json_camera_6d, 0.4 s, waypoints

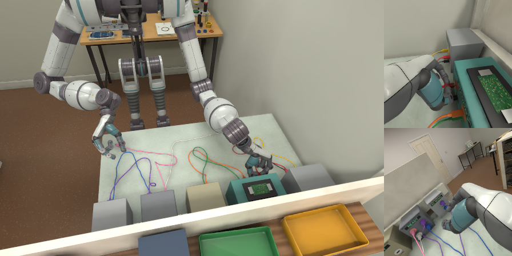R -312 100 926, 62 78 -1, -68 53 -50, 16, tips 21 33 153, 23 83 155, 9 55 93. L 291 208 976, 2 93 37, -93 15 -32, 0, tips 25 -43 133, 29 -70 136, 9 -56 78. Base. Camera 943, 4 -65 -76
{"right": {"position": [-0.312, 0.100, 0.926], "rotation": [0.382, -0.317, -0.868, -0.685, 0.534, -0.496], "gripper": 0.016, "thumb": [0.021, 0.033, 0.153], "index": [0.023, 0.083, 0.155], "middle": [0.009, 0.055, 0.093]}, "left": {"position": [0.291, 0.208, 0.976], "rotation": [0.355, 0.343, -0.870, -0.935, 0.151, -0.322], "gripper": 0.000, "thumb": [0.025, -0.043, 0.133], "index": [0.029, -0.070, 0.136], "middle": [0.009, -0.056, 0.078]}, "base": [0.000, 0.000, 0.000]}

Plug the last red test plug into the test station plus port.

{"right": {"position": [-0.312, 0.100, 0.926], "rotation": [0.382, -0.316, -0.868, -0.685, 0.535, -0.496], "gripper": 0.016, "thumb": [0.021, 0.033, 0.153], "index": [0.022, 0.083, 0.154], "middle": [0.009, 0.055, 0.093]}, "left": {"position": [0.291, 0.210, 0.976], "rotation": [0.355, 0.344, -0.869, -0.935, 0.150, -0.322], "gripper": 0.000, "thumb": [0.028, -0.064, 0.122], "index": [0.032, -0.049, 0.122], "middle": [0.009, -0.056, 0.078]}, "base": [0.000, 0.000, 0.000]}
